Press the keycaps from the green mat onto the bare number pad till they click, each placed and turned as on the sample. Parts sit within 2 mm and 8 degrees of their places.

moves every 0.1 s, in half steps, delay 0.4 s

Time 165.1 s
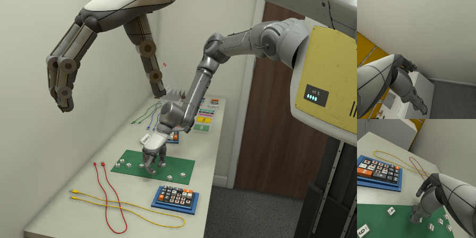C523 R488661500502600501438502422016t516528622i518573624m507547580r489544572e547549562 L481529342500600500587500548104t509510633i525388635m506387635r489387631e569507298

R488512516
R499506504
hold
hold
hold
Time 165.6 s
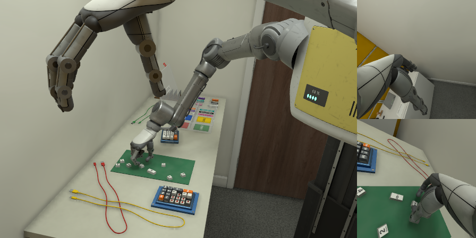C523 R473667519502600500423502437016t516528622i518573624m507547580r489544572e547554560 L481529342500600500588500548104t509510633i525388635m506387635r489387631e569507298

R502506498t500502500i500498500
R502512498502498500500t501505500i500495500
R502512498t501505500i500495500
R502506498t501505500i501495500
Rt501505500i501495500
Rt501505500i501495500
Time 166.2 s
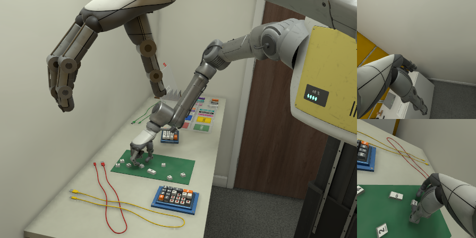C523 R473668519501600501423501437015t516528622i518573624m507547580r489544572e547555560 L481529342500600500587500548104t509510633i525388635m506387635r489387631e569507298

Rt501505500i500495500
R502498500t501505500i500495500
Rt500502500i500497500
Rt500503499i500497498r500500499
Rt500506498i501495497m500500497r500500497
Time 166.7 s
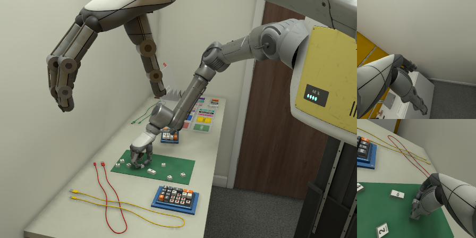C523 R473670519501600501423502436003t517536622i519565624m507547580r489544572e547557559 L481529342500600500588500548104t509510633i525388635m506387635r489387631e569507298

hold
Rt500507497i501493497m500500496r500500497
Rt501508497i501492497m500500497r500500497
Rt501509497m500500497r500500497
Rt501509497m500500497r500500497
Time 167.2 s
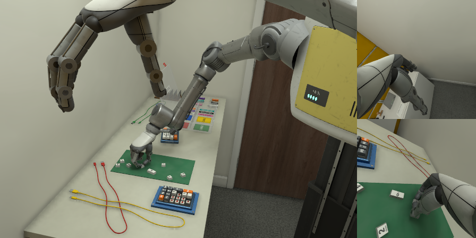C523 R473670519501600501423502436001t518538623i519563624m507547578r489544570e546557559 L481529342500600500587500548104t509510633i525388635m506387635r489387631e569507298

hold
R504496499t501509497m500500497r500501497
R504486499
R504476499500498500500t501509497m500500497r500501497
R509466491500490500500
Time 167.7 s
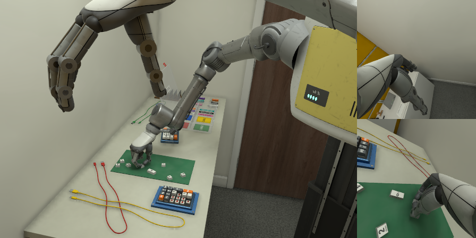C523 R473670519501600501423502436001t518538623i519563624m507547573r489544565e546557559 L481529342500600500587500548104t509510633i525388635m506387635r489387631e569507298

R515460480500480500500t501508497m500501498r500501498
R528462461500462500500e480464501
R540466447498444500500e470466496
R547480440498434500500
R550492434498430498500
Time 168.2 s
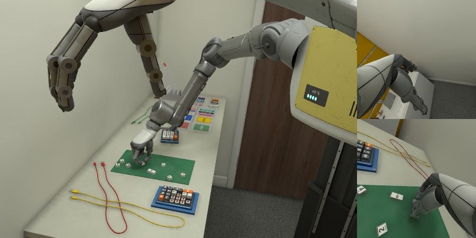C523 R474665518501600502426502432001t518538623i519563625m507547570r489545561e546553560 L481529342500600500587500548104t509510633i525388635m506387635r489387631e569507298

R550496432500428498500
R550496432500428498500
R552498433498428498500t501508497m500501499r500501500
R552498433498428498500t501508497
R550498432500428498500t501508497
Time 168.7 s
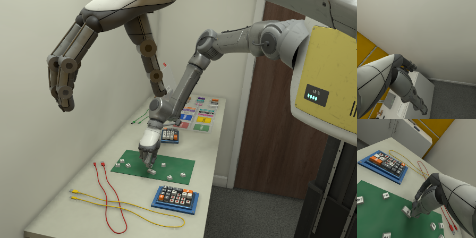C523 R484660504500600502471502404001t518538623i519563625m507548569r489546560e539545559 L481529342500600500587500548104t509510633i525388635m506387635r489387631e569507298

R550496432500428498500t501508497
R550496432500428498500t500508497
R550498432500428498500t500508497
R550498430500428498500t500508496
R550498432500428498500t500508496
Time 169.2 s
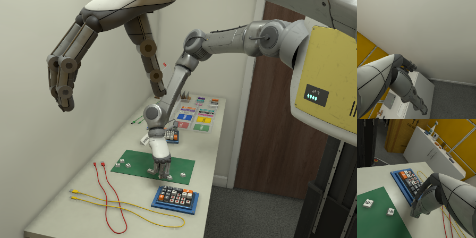C523 R496660488499600502528502404002t518538623i519563625m507549568r489547560e526545551 L481529342500600500587500548104t509510633i525388635m506387635r489387631e569507298

R548500434500430498500t500508497
R543502439500436498500t500508497
R533506454502452498500t500508497
R523510469502470500500t500508497
R512510484500486500500t500508497
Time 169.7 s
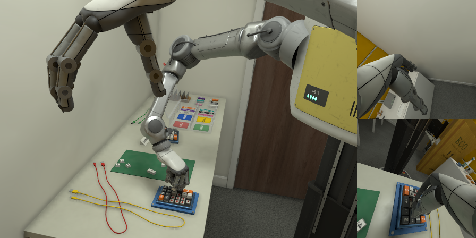C523 R510660470498600501584502445002t518538622i519563625m507549568r489547560e512550539 L481529342500600500587500548104t509510633i525388635m506387635r489387631e569507298

Rt500508497
Rt500508497
R502500500t500508497
Rt500508497
Rt500508497
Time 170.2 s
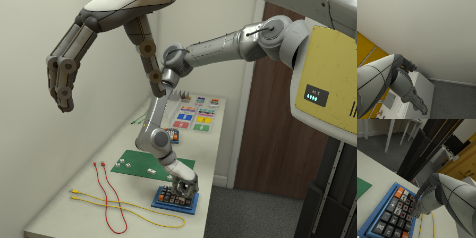C523 R515662461498600500596502474002t518538623i519563625m507549568r489547560e505557527 L481529342500600500587500548104t509510633i525388635m506387635r489387631e569507298

R502498498502500498500t500508497
R500500498505500493500t500508497
R499504496510500489500t500508497
R501508496507500491500t500508497
R502508498t500508497
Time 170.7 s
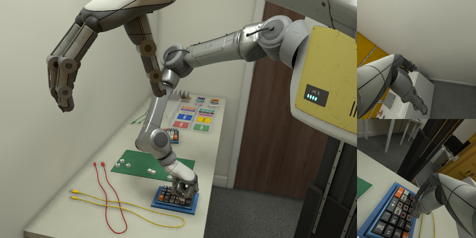C523 R515662461498600500596502474002t518538623i519563625m507549568r489547560e505557526 L481529342500600500587500548104t509510633i525388635m506387635r489387631e569507298

R504508501t500508497
R504506501t500508497
Rt500508497
R502500498t500508497
Rt500508497
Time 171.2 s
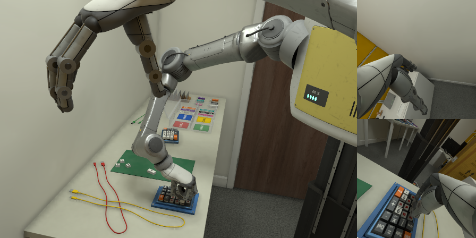C523 R515664461505600505596497473002t518538623i519563625m507549568r489547560e504560523 L481529341500600500587500548104t509510633i525388635m506387635r489387631e569507298

Rt500508497i502492496
Rt500506498i501494497
R502498500t500502499i500498499
Rt500499500i499500500
R502496500i500501500
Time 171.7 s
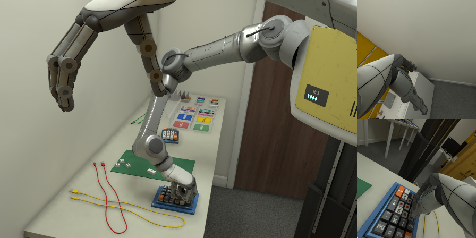C523 R515665461505600505596497473002t518538623i519563624m507549568r489547560e504561523 L481529342500600500587500548104t509510633i525388635m506387635r489387631e569507298

R504494499t500499500i500502500
R509490495t500498500i500503500m500499502r500499502
R513488492500500498500t499495500i499506500m500498507r500499505
R520490489491502491500t499495500m500498508r500499506
R524494487482502483500m500499508r500499506
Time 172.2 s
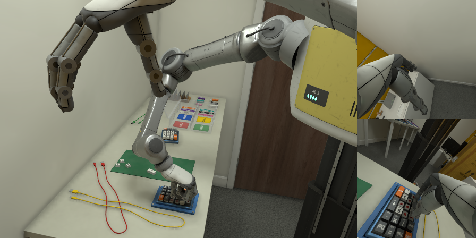C523 R515665461505600505596497473003t517537623i519563624m507549568r489547560e504560523 L481529342500600500587500548104t509510633i525388635m506387635r489387631e569507298

R517500492486502486500m500500505r500499505
R508506497493500495500i500500499m500500504r500498504
R504516499r500499503
R502522498
R502522500
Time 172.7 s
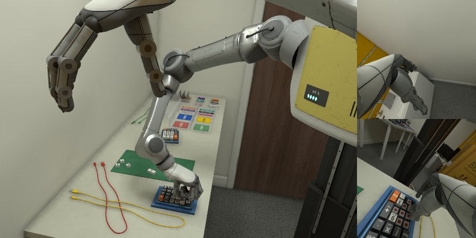C523 R519663458512599498595487473010t517532623i518570624m507547577r489545568e505561524 L481529342500600500588500548104t509510633i525388635m506387635r489387631e569507298

R504524501
Rt499497503
hold
Rt499495504
Rt499494505
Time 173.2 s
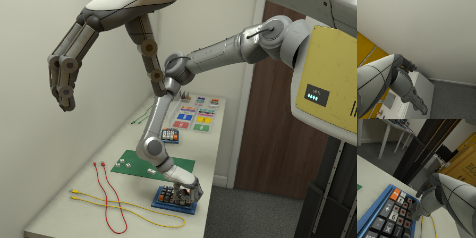C523 R519665458513599496595487473008t517534620i518570623m507547580r489544571e506564524 L482529342500600500588500548104t509510633i525388635m506387635r489387631e569507298

R508514499500500500500t498490506i500503500
R510494499504500513500t498489506
R510472501509498525500t497488506
R495464509505494521500t498489505
R478470525501488508500t500499500
R455484550500478500500t501504498
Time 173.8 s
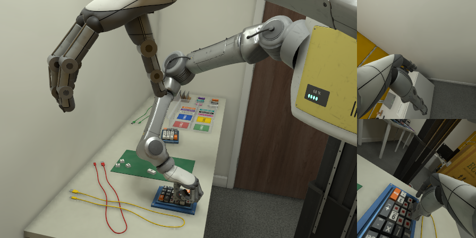C523 R519665458510599497596490473009t517534620i518571623m507547580r489544571e506564524 L481529342500600500588500548104t509510633i525388635m506387635r489387631e569507298

R433494571500470498500t501506497
R417498585500464500500
R413498591500460500500
R410498592502460500500
R410500592502460502500
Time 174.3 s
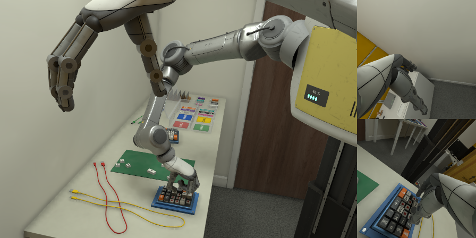C523 R512659466498600500599502485018t515526624i518573623m507547580r489544571e504555527 L481529342500600500587500548104t509510633i525388635m506387635r489387631e569507298

R410500594502458502500
R410502594502458502500
R410510594502460502500
R410516594504460503500
R413518589504460503500
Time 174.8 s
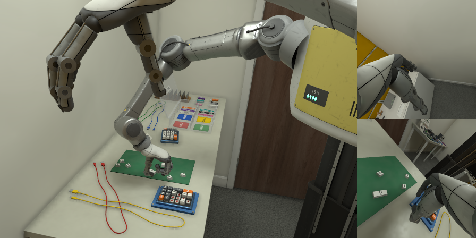C523 R489660490499600498598501520015t516528622i518573623m507547580r489544571e503550528 L481529342500600500587500548104t509510633i525388635m506387635r489387631e569507298

R420518580502462502500
R443520561502472502500
R464518539504482503500
R483512518
R495506503501496504500
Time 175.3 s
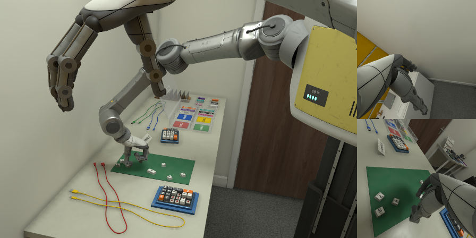C523 R465664513500600498585501553015t516528622i518573623m507547580r489544571e500552522 L481529342500600500587500548104t509510633i525388635m506387635r489387631e569507298

hold
hold
hold
R503506496500504500500t501504500i500497500
R501514494500508500500t501505500i500495500
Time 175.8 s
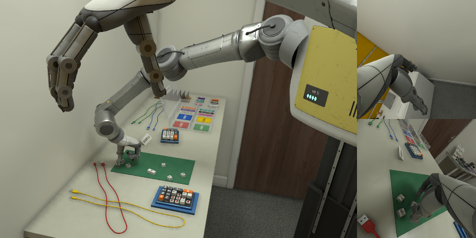C523 R458667521499600499579501562015t516528622i518573623m507547580r489544571e499558517 L481529342500600500588500548104t509510633i525388635m506387635r489387631e569507298

R501514494t501505500
R500506498t501505500i501495500
Rt501505500i501495500
R504498501t501505500i501495500
Rt501505500i500495500
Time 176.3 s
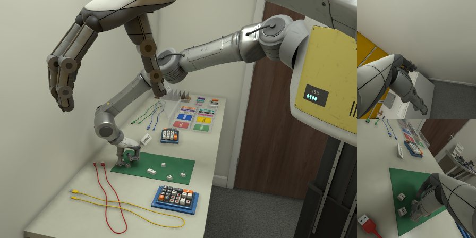C523 R458670520499600499580502559010t517532622i518569624m507547580r489544571e499560515 L481529342500600500587500548104t509510633i525388635m506387635r489387631e569507298

Rt500501500i499500500
Rt500503498i500497498r500500499
Rt500505498i501495498m500500497r500500497
Rt500505498i501495498
Rt500505499m500500496r500500497
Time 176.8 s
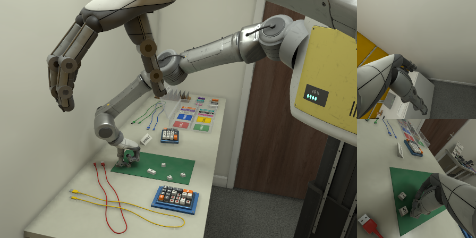C523 R458670520499600499580502559001t518538623i519564624m507547580r489544571e499561515 L481529342500600500588500548104t509510633i525388635m506387635r489387631e569507298

Rt500506498i501494497m500500497r500500497
Rt500507498m500500497r500500497
Rt500507498m500500497r500500497
hold
R504496499t500507498i501493497m500500497r500501497
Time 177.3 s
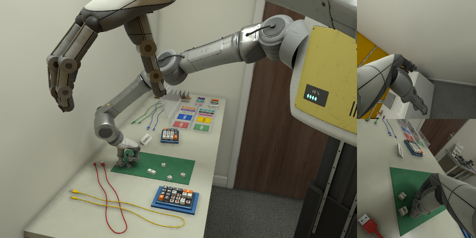C523 R458670520499600499580502559001t518538622i519564624m507547576r489544568e499561515 L481529342500600500587500548104t509510633i525388635m506387635r489387631e569507298

R504494499
R502486498t500507498m500500497r500501497
R504476499500502500500
R509464493500510500500t500507497m500501498r500501498
R516458486500520500500
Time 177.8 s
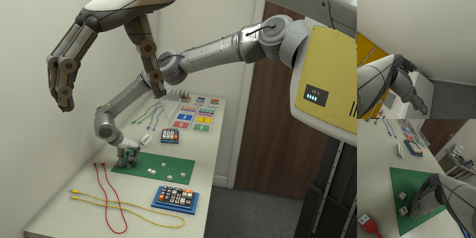C523 R458670520499600499580502559001t518538622i519564624m507547572r489544564e499561515 L481529342500600500587500548104t509510633i525388635m506387635r489387631e569507298

R528460474500534500500
R538466461500550500500t500507497m500501499r500501500
R545478454500560500500
R549490452498564498500t500507498
R549498452498566498500t500507498
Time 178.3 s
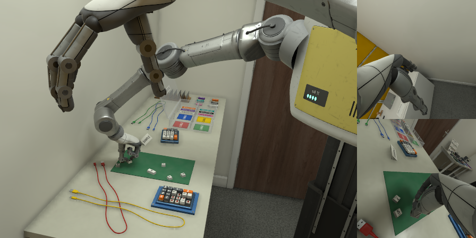C523 R460663518498600499586502551001t518538623i519564624m507548569r489546560e499555519 L481529342500600500588500548104t509510633i525388635m506387635r489387631e569507298

R549500450498566500500t500507498
R549498450498566500500t500507497
R549498450498566500500t500507497e526496534
R549498450498566500500t500507497
R549498450498566500500t500507497
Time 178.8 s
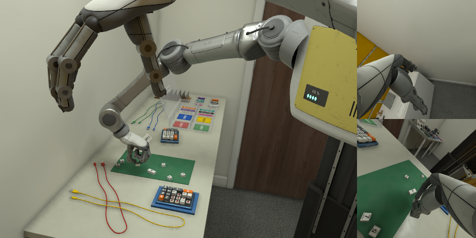C523 R471660506498600501600502499002t518538623i519564624m507549568r489547560e503553526 L481529342500600500588500548104t509510633i525388635m506387635r489387631e569507298

R547498450498568500500t500507497
R547498450498566500500t500507498
R549498450498566502500t500507498
R549500450498566502500t500507498
R549500450498566502500t500507497
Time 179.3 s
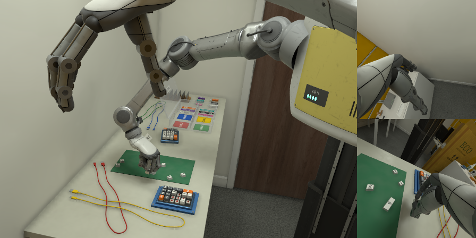C523 R483659493499600502582502443002t518538622i519564624m507549568r489547560e511551537 L481529342500600500587500548104t509510633i525388635m506387635r489387631e569507298

R549498450498566502500t500507497
R549498450498568502500t500507497
R547500452498566502500t500507497
R547502454498562502500t500507497
R543506455500558500500t500507497
